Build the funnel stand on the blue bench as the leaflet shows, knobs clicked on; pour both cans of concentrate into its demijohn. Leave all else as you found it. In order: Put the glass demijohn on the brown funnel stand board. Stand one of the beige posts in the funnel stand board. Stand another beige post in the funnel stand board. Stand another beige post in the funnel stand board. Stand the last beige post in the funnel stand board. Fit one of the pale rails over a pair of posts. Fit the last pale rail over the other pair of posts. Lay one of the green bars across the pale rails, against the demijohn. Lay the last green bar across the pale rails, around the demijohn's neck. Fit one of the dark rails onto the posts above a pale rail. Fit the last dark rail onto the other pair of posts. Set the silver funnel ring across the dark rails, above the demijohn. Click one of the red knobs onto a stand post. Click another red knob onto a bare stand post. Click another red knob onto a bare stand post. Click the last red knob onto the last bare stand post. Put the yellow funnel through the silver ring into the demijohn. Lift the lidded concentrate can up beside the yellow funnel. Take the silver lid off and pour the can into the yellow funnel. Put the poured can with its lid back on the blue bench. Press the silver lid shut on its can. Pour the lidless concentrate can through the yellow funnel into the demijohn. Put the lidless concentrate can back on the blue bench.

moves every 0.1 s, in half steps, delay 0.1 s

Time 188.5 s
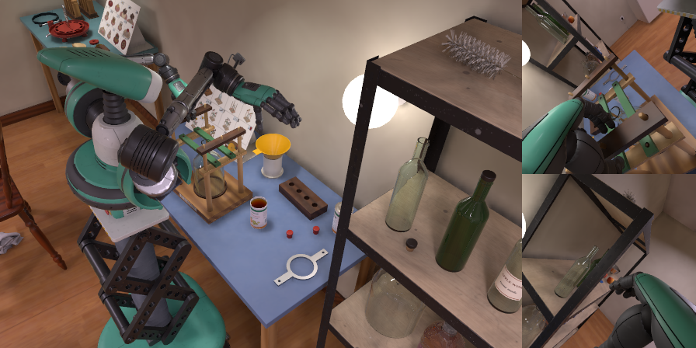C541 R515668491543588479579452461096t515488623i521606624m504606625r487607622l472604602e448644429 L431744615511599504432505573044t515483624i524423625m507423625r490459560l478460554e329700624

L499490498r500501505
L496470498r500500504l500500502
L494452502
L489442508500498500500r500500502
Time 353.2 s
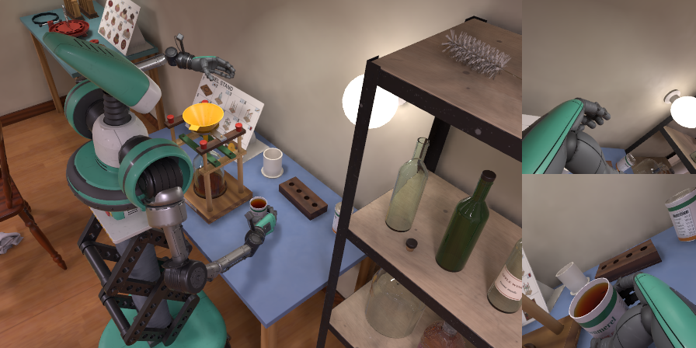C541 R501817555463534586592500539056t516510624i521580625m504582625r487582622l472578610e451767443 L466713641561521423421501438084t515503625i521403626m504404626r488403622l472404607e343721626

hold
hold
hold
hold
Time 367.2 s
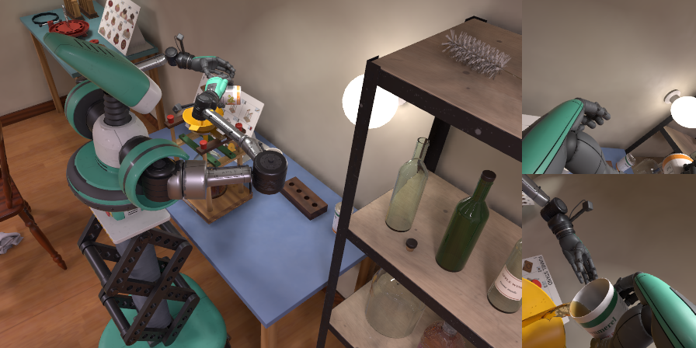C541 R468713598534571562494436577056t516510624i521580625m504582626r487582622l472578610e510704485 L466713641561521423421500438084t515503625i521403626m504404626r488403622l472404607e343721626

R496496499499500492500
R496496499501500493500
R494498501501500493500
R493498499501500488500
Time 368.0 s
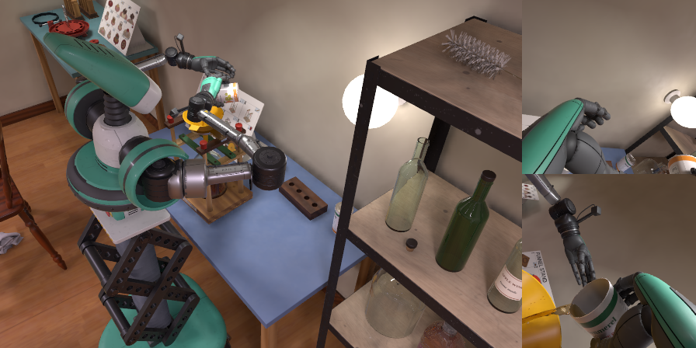C541 R466711598545565562485437576056t516510624i521580625m504582626r487582622l472578610e509702488 L466713641561521423421500438084t515503625i521403626m504404626r488403622l472404607e343721626

R487498500501500483500
R488498499501500483500e496484512
R490496497501500483500e497486510
Re498490506
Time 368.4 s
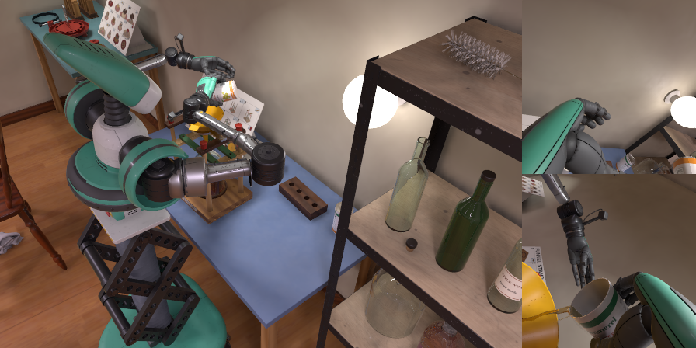C541 R464711598552558563477439576056t516510624i521580625m504582626r487582622l472578610e509700491 L466713641561521423421500438084t515503625i521403626m504404626r488403622l472404607e343721626

R498502499
hold
hold
hold
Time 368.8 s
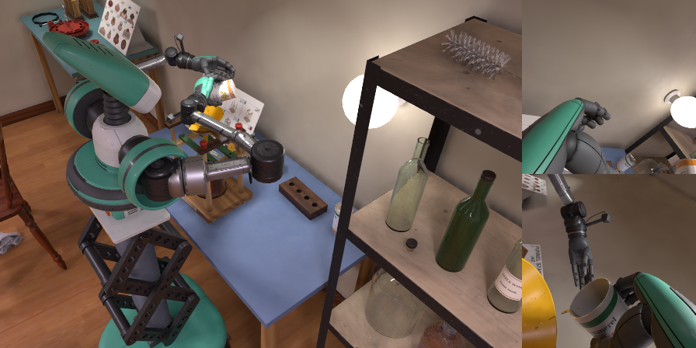C541 R464711597554557563475440576056t516510624i521580625m504582626r487582622l472578610e509700491 L466713641561521423421500438084t515503625i521403626m504404626r488403622l472404607e343721626

hold
hold
hold
hold
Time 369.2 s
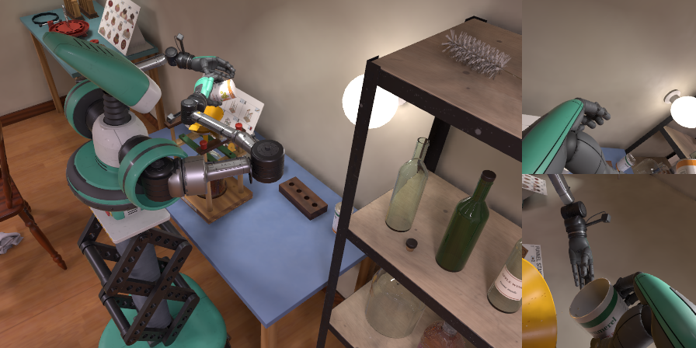C541 R464711597554557563475440576056t516510624i521580625m504582626r487582622l472578610e509700491 L466713641561521423421501438084t515503625i521403626m504404626r488403622l472404607e343721626

hold
hold
hold
hold
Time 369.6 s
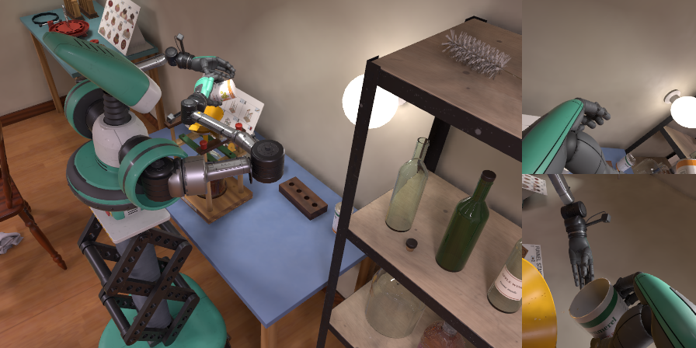C541 R464711597554557563476440576056t516510624i521580625m504582626r487582622l472578610e509700491 L466713641561521423421500438084t515503625i521403626m504404626r488403622l472404607e343721626

hold
hold
hold
hold
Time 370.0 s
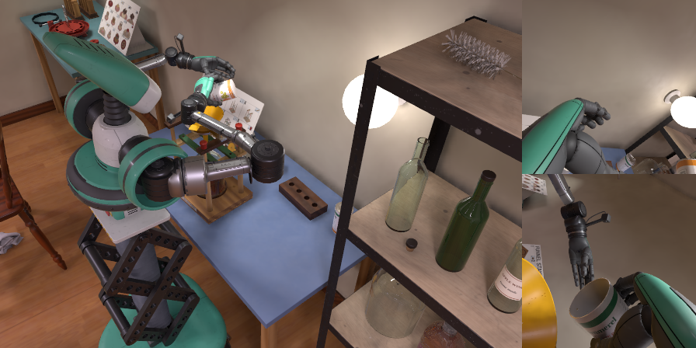C541 R464711597554557563476440576056t516510624i521580625m504582626r487582622l472578610e509700491 L466713641561521423421500438084t515503625i521403626m504404626r488403622l472404607e343721626

hold
hold
hold
hold
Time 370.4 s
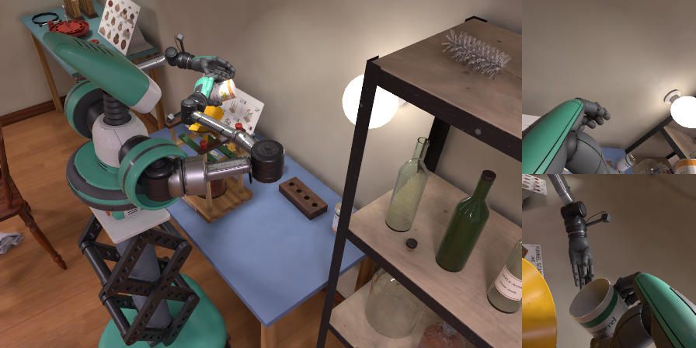C541 R464711597554557563476440576056t516510624i521580625m504582626r487582622l472578610e509700491 L466713641561521423421500438084t515503625i521403626m504404626r488403622l472404607e343721626

hold
R507498501499500507500
R517496501499500517500
R530494501498500532500
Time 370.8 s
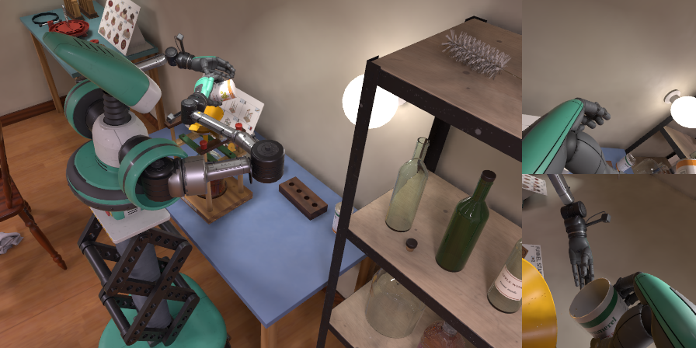C541 R465711598551560562479439576056t516510624i521580625m504582626r487582622l472578610e509700490 L466713641561521423421501438084t515503625i521403626m504404626r488403622l472404607e343721626

R537494501498500542500
R544494502499500547500
R547494501500500548500
R547496499500500543500
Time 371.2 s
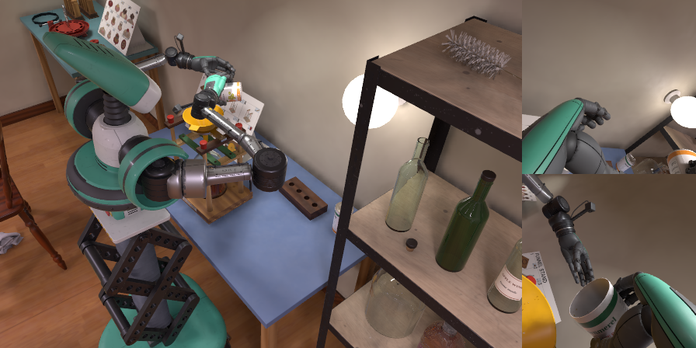C541 R472710598533572561496436577056t516510624i521580625m504582626r487582622l472578610e510704482 L466713641561521423421501438084t515503625i521403626m504404626r488403622l472404607e343721626

R549500495502502537500e503506457
R562514485504504534500
R577530474505508532500
R582552460506510535500
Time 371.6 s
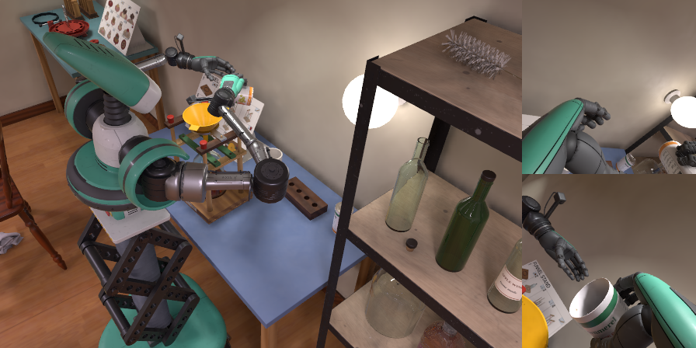C541 R482712596515577562514436576056t516510624i521580625m504582626r487582622l472578610e511707470 L466714641561521423421500438084t515503625i521403626m504404626r488403622l472404607e343721626

R575570452507510536500
R565586449508510539500
R552594449508512539500
R541600454508512539500t502532494m500488498r501496499
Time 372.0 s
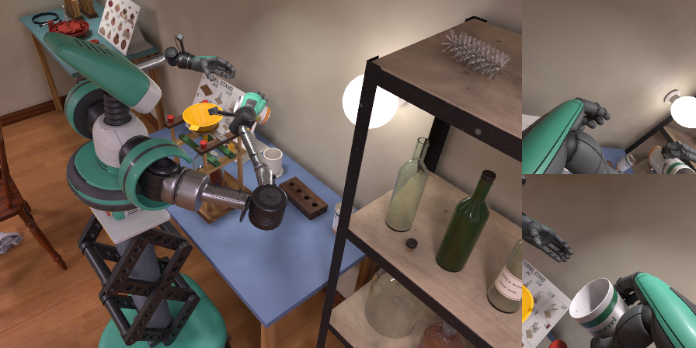C541 R496727587499576565536439571056t516510624i521580625m504582626r487582622l472578610e506716453 L466713641561521423421501438084t515503625i521403626m504404626r488403622l472404607e343721626

R534604456508512539500e470538441
R529608457508512539500
R523610457506512538500
R518614458506510538500
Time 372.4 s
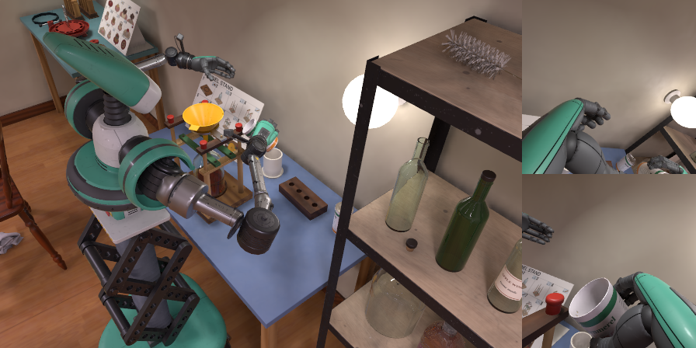C541 R502748578484570570557449564056t517510624i521580625m504581626r488582621l472578610e500725443 L466713641561521423421501438084t515503625i521403626m504404626r488403622l472404607e343721626

R512612459506510538500
R506614459508512539500
R504614460508512539500
R499616459508512539500
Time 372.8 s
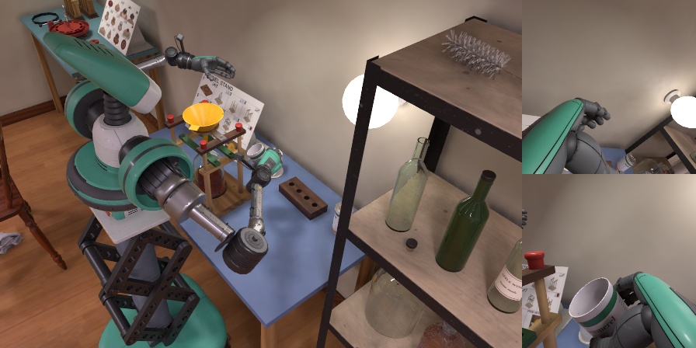C541 R504773569471559575575466556056t517510624i521580625m504581626r488582621l472578610e490737437 L466713641561521423421500438084t515503625i521403626m504404626r488403622l472404607e343721626

R496614456506512538500t500532494
R492614455506512538500
R490612457507512536500
R490612461507512536500
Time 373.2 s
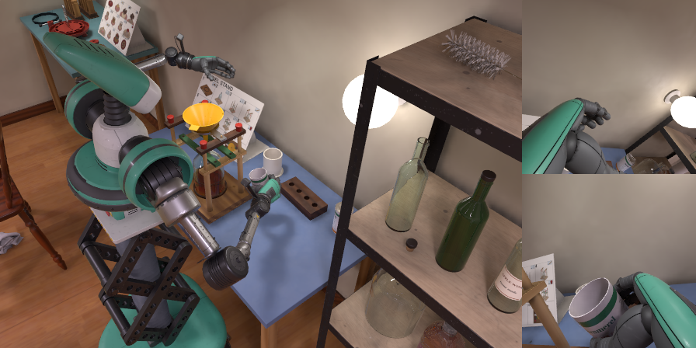C541 R503793561463548580585483550056t517510624i521580625m504581626r488582621l472578610e476750434 L466713641561521423421500438084t515503625i521403626m504404626r488403622l472404607e343721626

R492608468507512533500
R495588481504508524500
R496568492501504511500
R500542500500502503500
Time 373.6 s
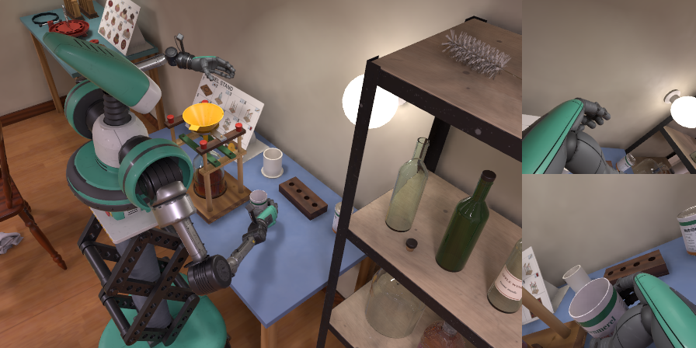C541 R501813556460537584590498544056t517510624i521580625m504581626r488582621l472578610e469757438 L466713641561521423421501438084t515503625i521403626m504404626r488403622l472404607e343721626

R500526500
R500510500
Rt499532494r500497500
hold
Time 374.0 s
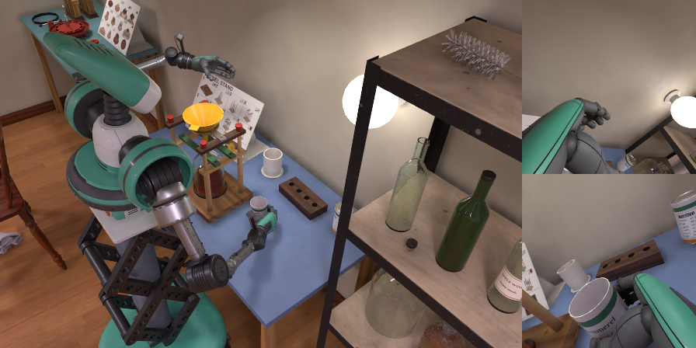C541 R501817556461537584590498543056t517510624i521580625m504582626r488582621l472578610e468759439 L466713641561521423421501438084t515503625i521403626m504404626r488403622l472404607e343721626

R500502500
hold
hold
hold
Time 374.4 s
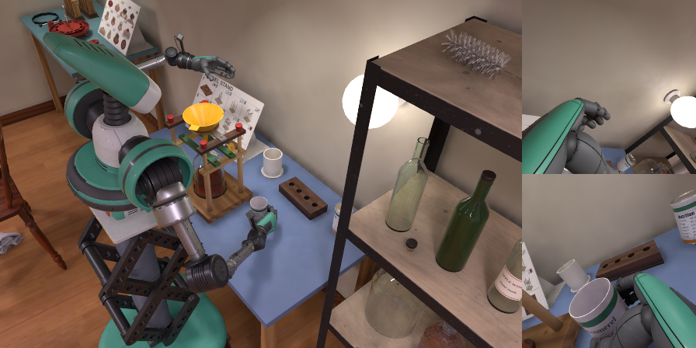C541 R501817556461537584590498543056t516510624i521580625m504582626r487582622l472578610e468759439 L466713641561521423421501438084t515503625i521403626m504404626r488403622l472404607e343721626

hold
R500500500t499521498i500489499m500492499r500498500
Rt500505500i500497500m500498500r500499500
Rt500499500i500501500m500501500r500501500l500501500
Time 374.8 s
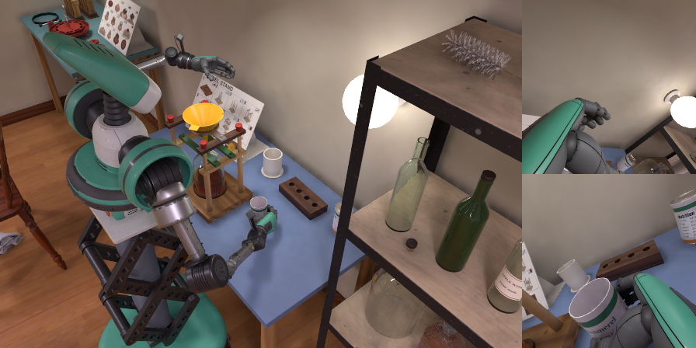C541 R501817555461537584590499543057t516510624i521580625m504582626r487582622l472578610e468759439 L466713641561521423421501438084t515503625i521403626m504404626r488403622l472404607e343721626

Rt500499500i500502500m500502500r500502500l500502500
Rt500499500i500502500m500502500r500503500l500503500
Rt500499500i500502500m500502500r500503500l500503500
Rt500495500i500506500m500506500r500506500l500509500
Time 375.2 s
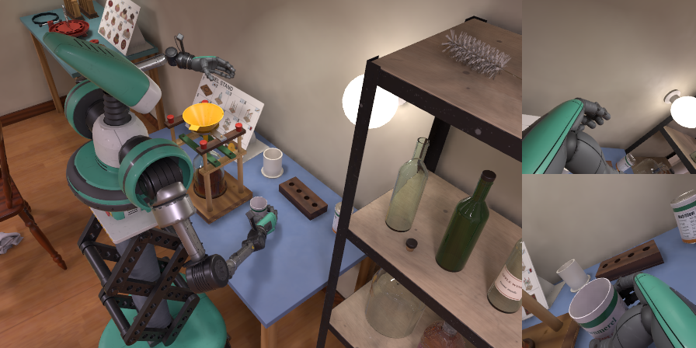C541 R501817556461537584590499543062t516507624i521583626m504584626r487585622l472581610e468759439 L466713641561521423421501438084t515503625i521403626m504404626r488403622l472404607e343721626

Rt499491500i500511500m500511500r500511500l500513498
Rt499491500i500512500m500511500r500510500l500512497
Rl500507497
Rm500502499
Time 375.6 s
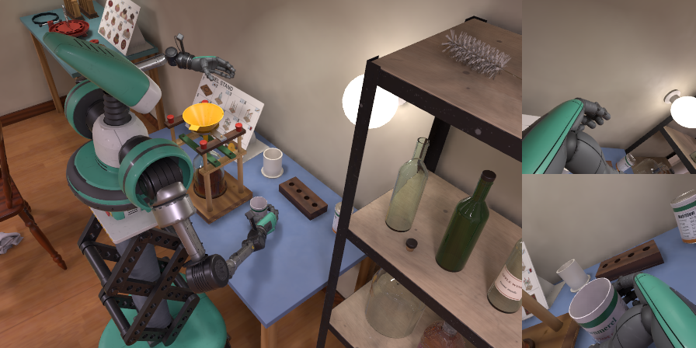C541 R501817556461537584590499543082t515498625i521595626m504595626r487596622l472595607e468759439 L466713641561521423421501438084t515503625i521403626m504404626r488403622l472404607e343721626

R506494489
R513486470e501484476
R522476449e505472461
R529468437e509460453
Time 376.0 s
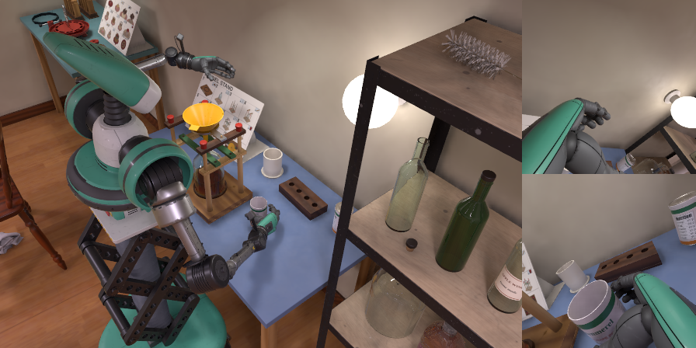C541 R503816552461537584590499543085t515497624i521596626m504596625r487597622l472597606e468756435 L466713641561521423421500438084t515503625i521403626m504404626r488403622l472404607e343721626

R528452438e514450450
R519434449e515442448
R509414469e517438450
R500394487e519434454
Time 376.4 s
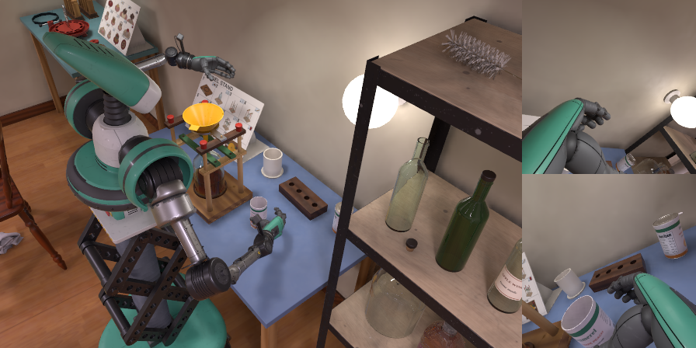C541 R508805540461537584590499543085t515497624i521596626m504596625r487597622l472597606e471744425 L466713641561521423421501438084t515503625i521403626m504404626r488403622l472404607e343721626

R492384504t500501500e520434462
R485384516e521438470
R482398519502498501500e518448481
R485420516e514462488
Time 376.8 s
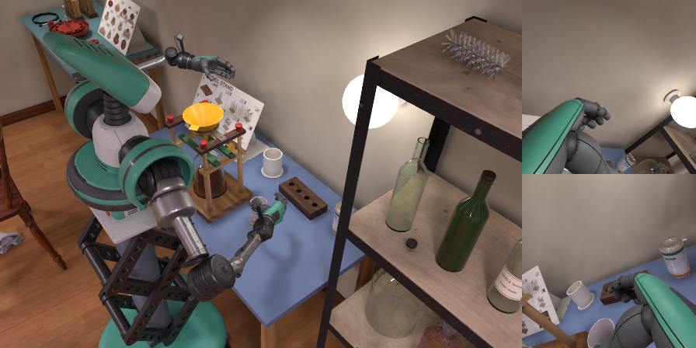C541 R506780542461537584591499542084t515498625i521596626m504596625r487597622l472597606e475732418 L466713641561521423421500438084t515503625i521403626m504404626r488403622l472404607e343721626

R491448511
R496478505
R500494500
hold
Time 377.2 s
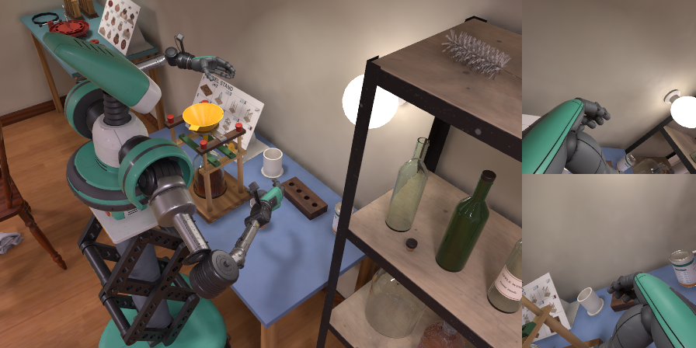C541 R505773543461537584590499543084t515498625i521596626m504596625r487597622l472597606e476729417 L466713641561521423421500438084t515503625i521403626m504404626r488403622l472404607e343721626

hold
hold
hold
hold
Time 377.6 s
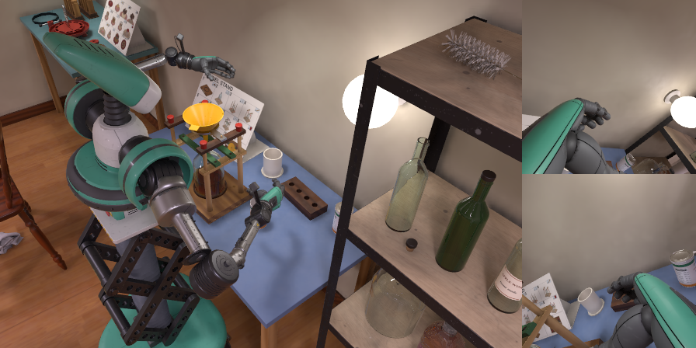C541 R505773543460537584590499543084t515498625i521596626m504596625r487597622l472597606e476729417 L466713641561521423421501438084t515503625i521403626m504404626r488403622l472404607e343721626

hold
hold
hold
hold
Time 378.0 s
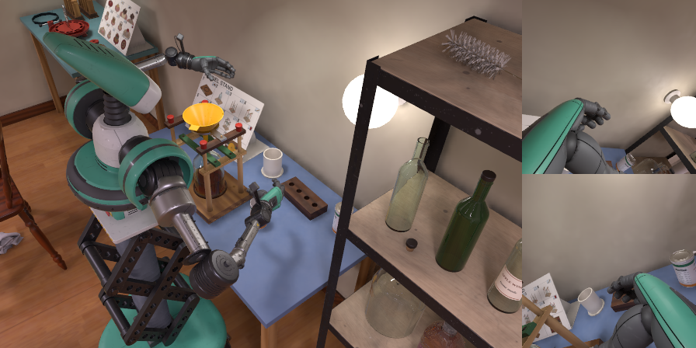C541 R505773543460537584590499543084t515498625i521597626m504596625r487597622l472597606e476729417 L466713641561521423421501438084t515503625i521403626m504404626r488403622l472404607e343721626

hold
hold
hold
hold
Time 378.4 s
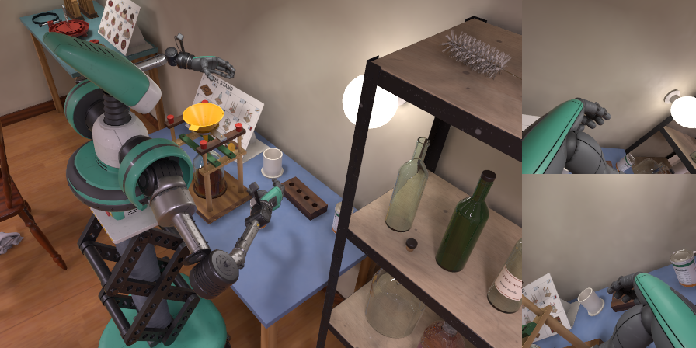C541 R505773543460537584590499543084t515498625i521596626m504596625r487597622l472597606e476729417 L466713641561521423421501438084t515503625i521403626m504404626r488403622l472404607e343721626

hold
hold
hold
hold
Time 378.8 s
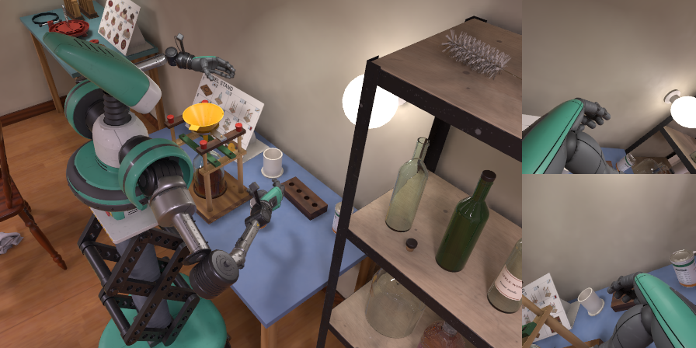C541 R505773543460537584590499543084t515498625i521596626m504596625r487597622l472597606e476729417 L466713641561521423421500438084t515503625i521403626m504404626r488403622l472404607e343721626

done
